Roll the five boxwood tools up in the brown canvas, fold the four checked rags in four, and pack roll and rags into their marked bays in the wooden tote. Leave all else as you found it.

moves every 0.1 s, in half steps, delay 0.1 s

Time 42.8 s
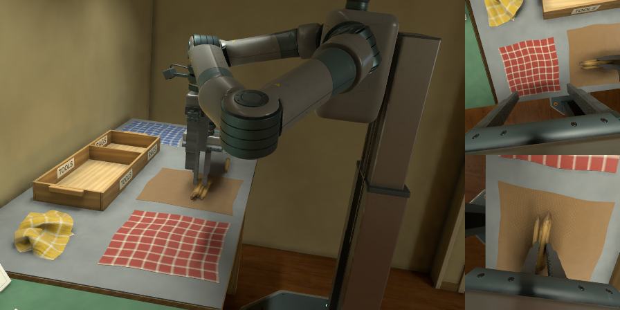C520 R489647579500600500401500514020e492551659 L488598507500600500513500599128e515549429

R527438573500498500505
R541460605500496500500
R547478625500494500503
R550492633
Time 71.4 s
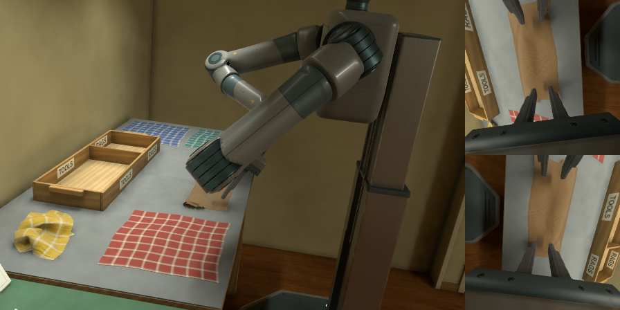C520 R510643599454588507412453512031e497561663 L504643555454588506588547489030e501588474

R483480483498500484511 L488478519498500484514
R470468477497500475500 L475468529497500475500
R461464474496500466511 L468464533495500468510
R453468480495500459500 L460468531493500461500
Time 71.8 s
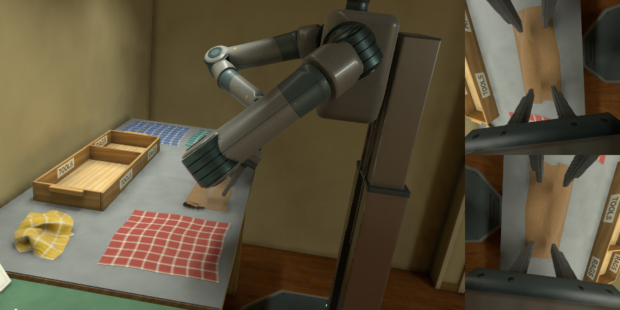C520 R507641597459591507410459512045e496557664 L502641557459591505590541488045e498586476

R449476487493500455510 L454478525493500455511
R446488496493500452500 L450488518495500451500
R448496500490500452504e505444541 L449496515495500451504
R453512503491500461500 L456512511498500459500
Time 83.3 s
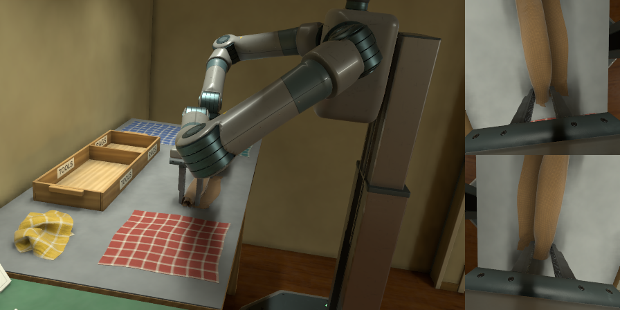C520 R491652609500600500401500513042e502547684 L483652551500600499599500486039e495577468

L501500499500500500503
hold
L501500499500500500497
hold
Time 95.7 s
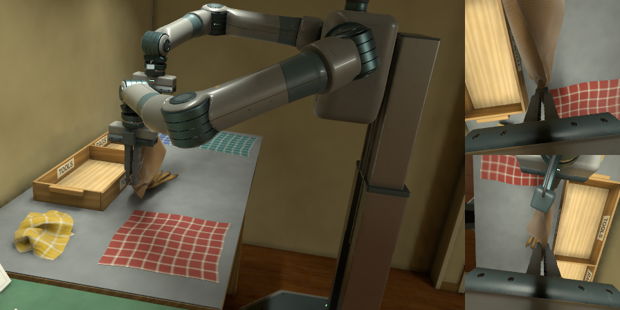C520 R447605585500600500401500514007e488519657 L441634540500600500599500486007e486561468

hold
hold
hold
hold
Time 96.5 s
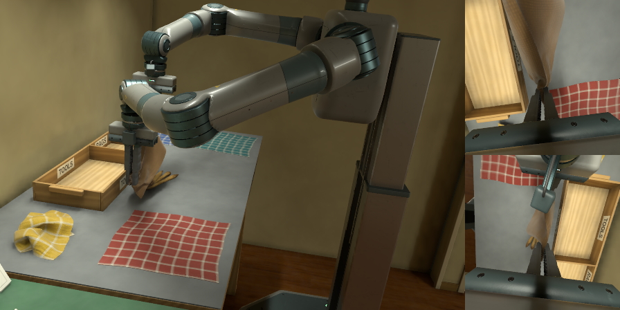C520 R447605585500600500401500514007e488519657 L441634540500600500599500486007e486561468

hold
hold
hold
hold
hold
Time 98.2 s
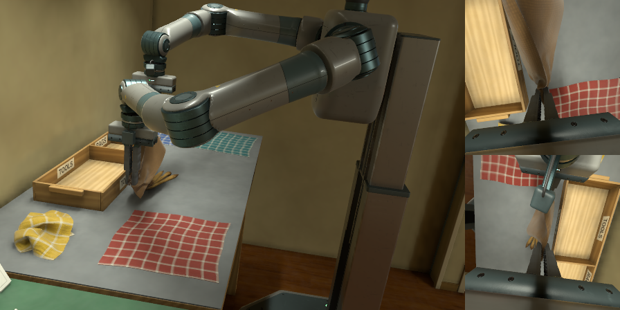C520 R446605584500600500401500514007e488519656 L440634539500600500599500486007e487561468

R487482447 L487474447
R487482447 L487472444
R487482449 L487470447
R490482452 L489466448
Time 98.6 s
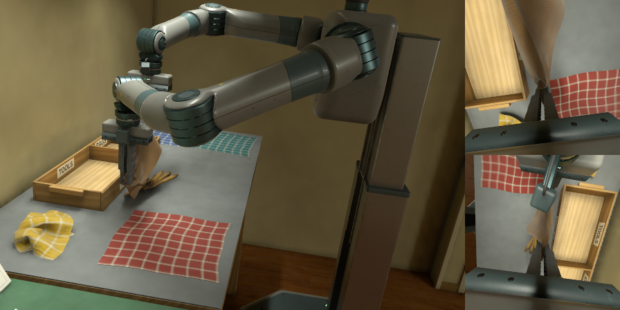C520 R444603576500600500401500514007e486518649 L438630532500600500599500486007e488558463

R490482458 L489462451e508470472
R493484463 L490458452
R495486470 L493454455
R497488477 L496452458
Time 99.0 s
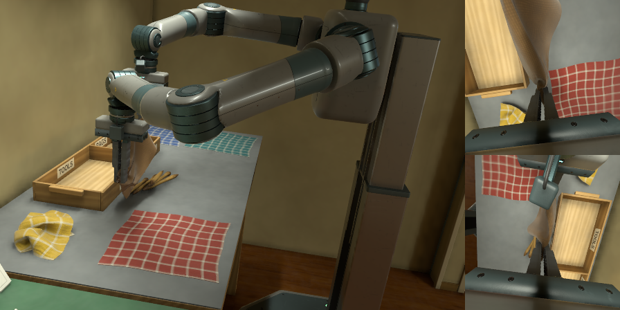C520 R442601569500600500401500514007e486518642 L436625524499600500599501486007e490554457

R498488482 L496448460
R500488486 L496448463
R500488489 L498450468
R501490490 L498456470
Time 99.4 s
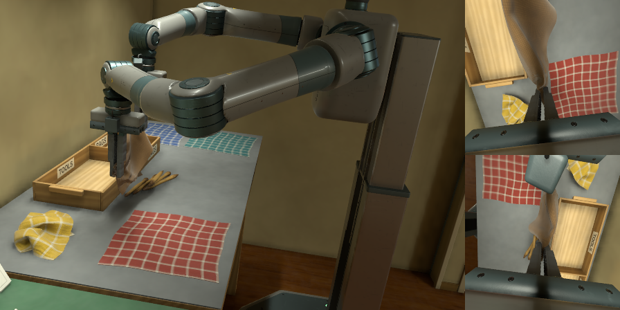C520 R442599566500600500401500514007e485518638 L435618517499600500599501486007e492550453

L498468482
hold
hold
L503496500
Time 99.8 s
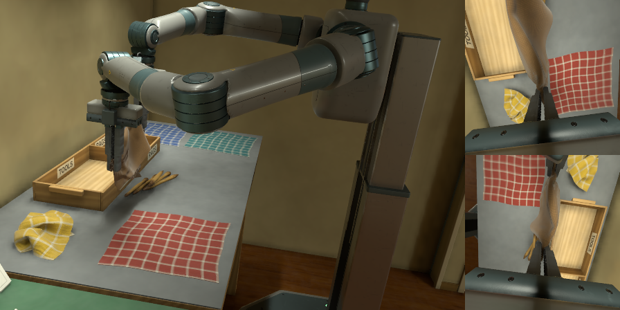C520 R441598564500600500401500514007e485517637 L434613513499600500599501486007e492547451

hold
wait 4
R504496504
hold
hold
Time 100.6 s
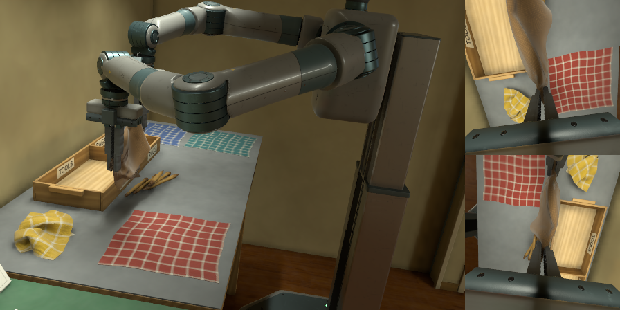C520 R441598564500600500401500514007e485517637 L434613513500600500599500486007e492547451

hold
hold
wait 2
R512494520 L510478518
R519490541e504488540 L519456535
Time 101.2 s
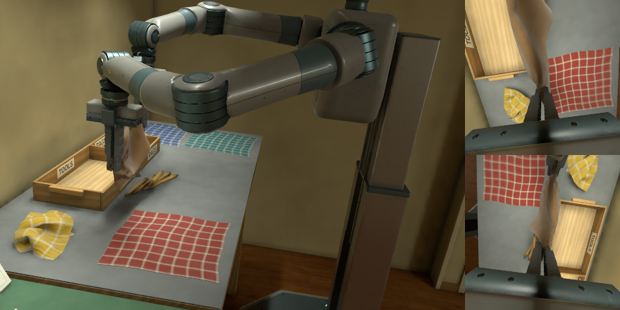C520 R442598564500600500401500514007e485517637 L434613513500600500599500486007e492547451

R530484564 L530430556
R536480584 L534416571
R541482597 L539414584
R542484604 L541426594
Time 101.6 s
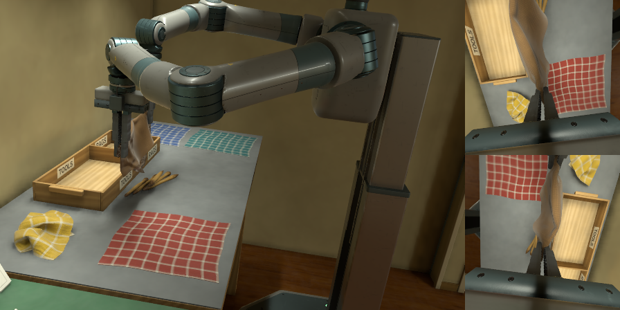C520 R445596571500600500401500514007e486515645 L437605519499600500599501486007e490544453

R541490614e527490608 L539446604
R541494619e532490611 L538468611
R538498625e540490615 L537482618
R539500628 L537492621
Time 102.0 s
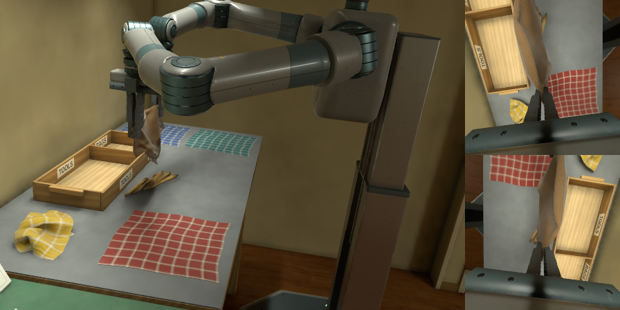C520 R451595590499600500401499514007e490512662 L444596536499600500599501486007e485542461

R537500629 L537496624
R537502626 L536498622e460490594
R535502617 L533498614e464474584
R531502601 L531496598e469472576
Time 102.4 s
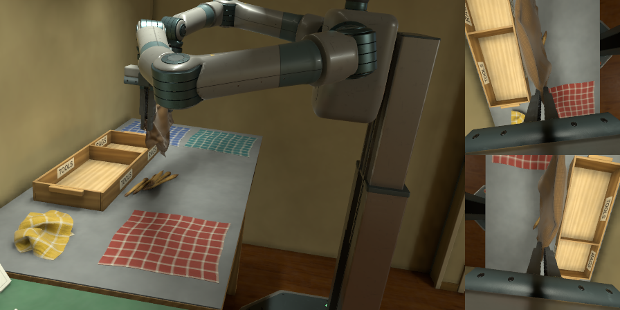C520 R456595609499600500401500514007e497512680 L449595554500600499599500486007e478543474

R523500569 L521496567
R514500538
L506498514
hold
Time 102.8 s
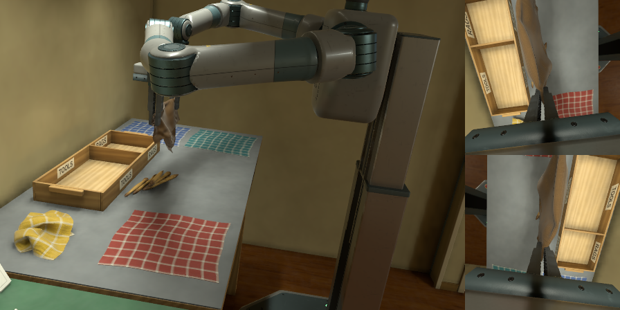C520 R459595620500600499401500514007e504512691 L452595565499600499599500486007e475539484

hold
hold
hold
hold
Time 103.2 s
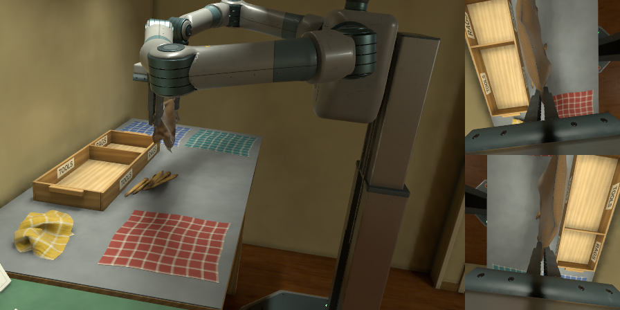C520 R459595620500600500401500514007e504512691 L452595565500600500599500486007e474539484

hold
R501498499
hold
R501498499
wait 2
B500497500
B499487500
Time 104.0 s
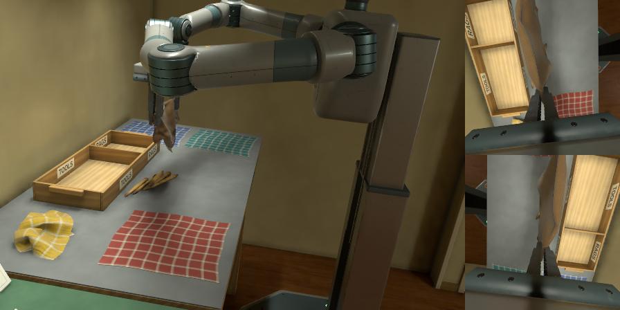C520 R459595620500600500401500514007e504512691 L452595565500600500599500486007e474539484

B497472500
B496458500
B495446500
B494439500
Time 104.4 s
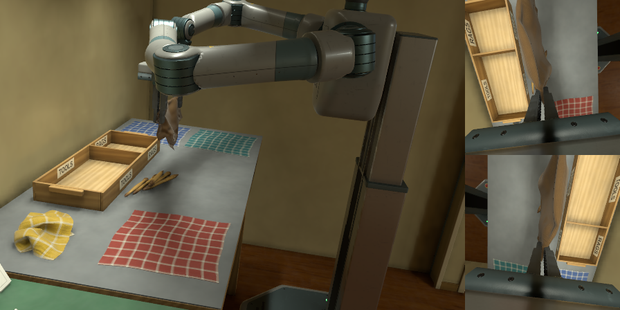C520 R462595631500600500401500514007e506512700 L454595576500600500599500486007e477539494

B494436500
B494437500
B494442500
B495451500
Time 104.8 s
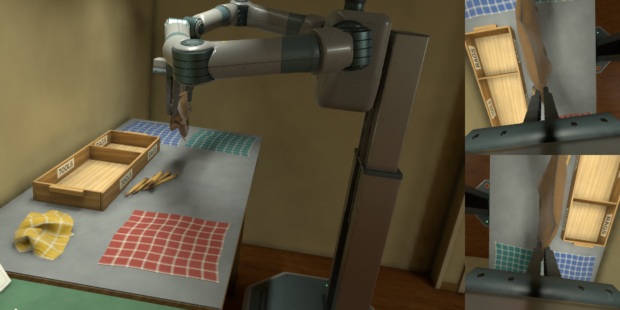C520 R467595655500600500401500514007e511512725 L460595600499600499599500486007e482539519

B497463500
B498477500
hold
hold
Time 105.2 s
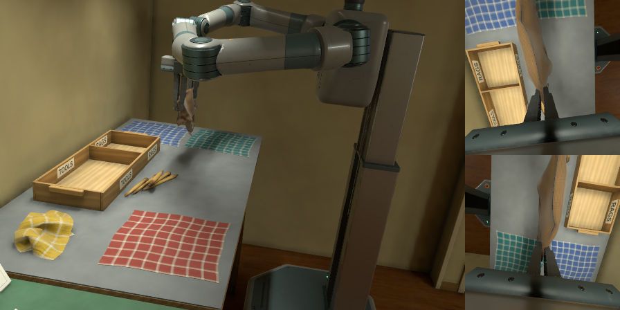C520 R471596672500600499401500514007e515512741 L463595617499600499599500486007e486539534

hold
hold
hold
hold
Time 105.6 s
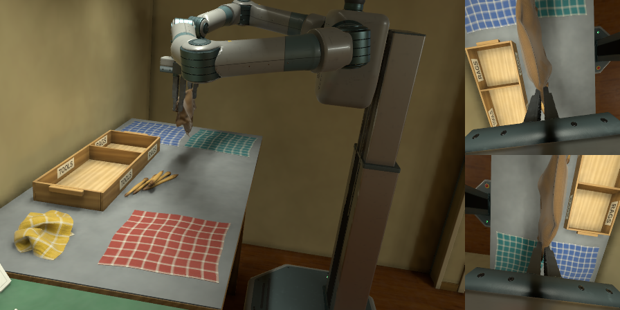C520 R471595669500600500401500514007e515512741 L463595615500600500599500486007e486539534

L503498503
hold
hold
hold
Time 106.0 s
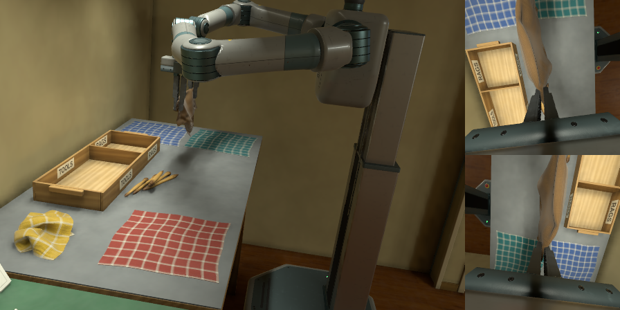C520 R471595671500600500401500514007e515512741 L463595616500600500599500486007e486539535

hold
hold
hold
R504516498 L504516498
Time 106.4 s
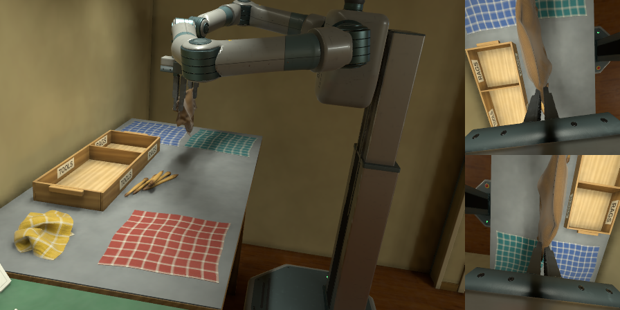C520 R471595670500600500401500514007e515512741 L463595616500600500599500486007e486539535

R506536497 L506536497
R507560496 L507560496
R508574494 L510574496
R517578494 L517580494
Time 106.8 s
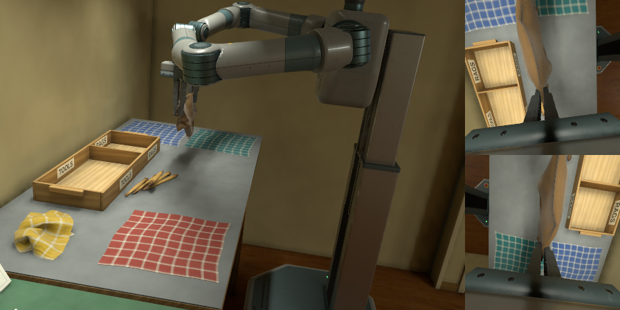C520 R471601670500600500401500514007e515515741 L464601615500600500599500486007e487542534

R530578492 L531580494
R546572492e499538501 L546572492
R561564491 L559564490
R568560490 L566560491
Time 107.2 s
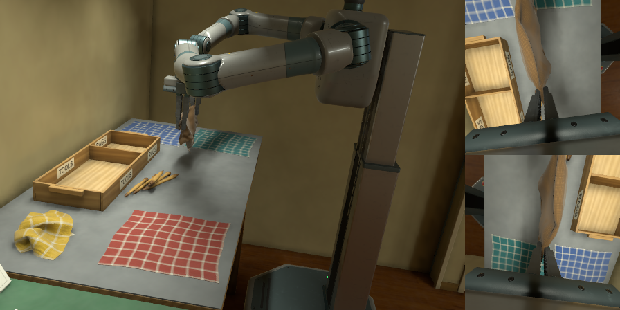C520 R475613669500600500401500514007e514522741 L468613614500600500599500486007e489549533

R572558491 L570558490
R570556490 L572558491501500499500
R572556491 L572556491
R572556491 L573556490
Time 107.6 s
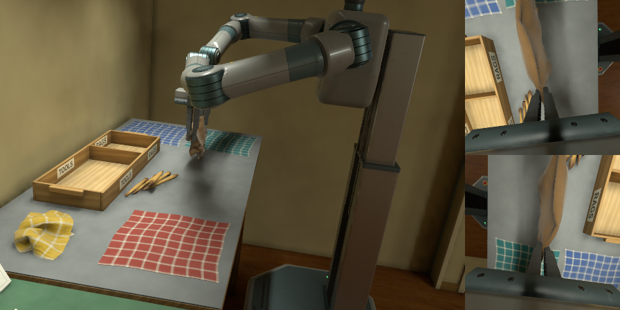C520 R485622667500600500401500514007e515526742 L478622613499600500599500486007e492555530

R573556490 L572556488
R573556490 L572556488
R570556490 L569556491
R559562493e503544494 L559560493
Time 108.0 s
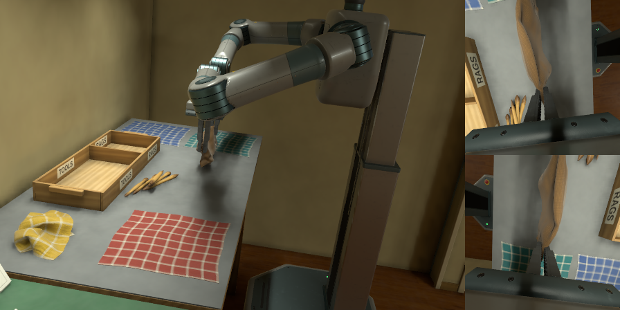C520 R495629666500600500401500514007e516533743 L487629612500600500599500486007e495562527

R542566493 L544566495
R513570498 L513570498e514532502
R486572500 L486572500
R469566504 L469566504
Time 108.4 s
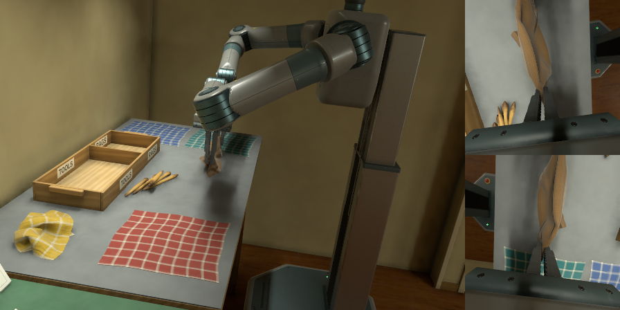C520 R502639665500600500401500514007e517540742 L494639611500600500599500486007e498568526

R465558505 L465558505
R475538503 L475540503
R486520503
hold
